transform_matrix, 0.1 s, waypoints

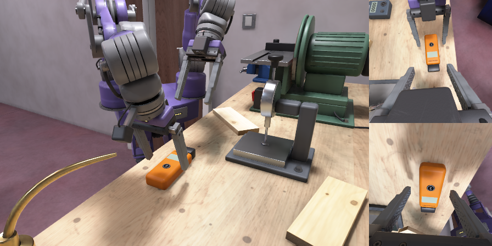R 616 -161 48, -22 26 -94, -77 -64 0, 80. L 544 -65 153, 36 -44 -82, -77 -64 0, 66. Camera 1059 -289 328, -86 33 -39, 37 93 -2
right matrix: 0.602 -0.767 -0.221 0.616 -0.721 -0.642 0.260 -0.161 -0.342 0.003 -0.940 0.048; gripper: 0.080
left matrix: 0.525 -0.770 0.363 0.544 -0.633 -0.638 -0.438 -0.065 0.569 0.000 -0.822 0.153; gripper: 0.066

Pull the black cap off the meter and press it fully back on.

right matrix: 0.607 -0.765 -0.216 0.610 -0.720 -0.645 0.258 -0.154 -0.336 -0.001 -0.942 0.026
left matrix: 0.532 -0.762 0.370 0.543 -0.625 -0.648 -0.436 -0.064 0.572 0.000 -0.821 0.154
